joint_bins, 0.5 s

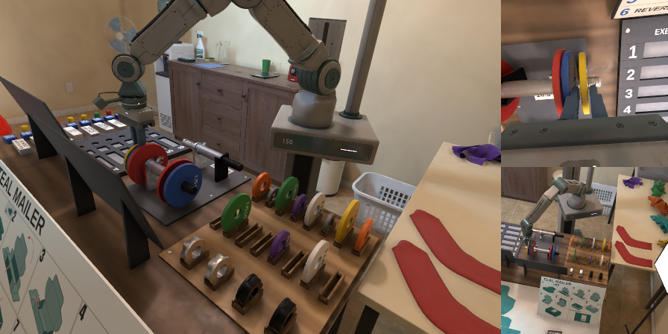R joints 44 48 -18 87 18 49 -42, 387 -481 119, 0 0 -100, -45 -89 0, 16. Torso joints 559. Base. Camera 1057 -20 471, -87 -16 -47, -22 97 7

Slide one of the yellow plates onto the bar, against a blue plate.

123 113 125 133 124 138 133 37 128 128 128 128
